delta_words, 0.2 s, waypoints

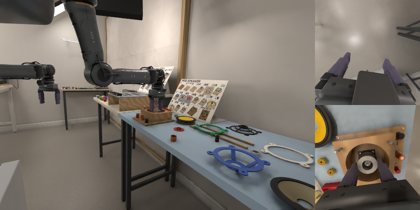R 0 185 877, 0 100 0, -80 0 -60, 53. L -713 181 946, 0 100 0, 100 0 -1, 94. Camera 1055, 1 18 98, 100 -4 0

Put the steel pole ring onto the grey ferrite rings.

R down 5 tipaway 0 close 10 L right 0
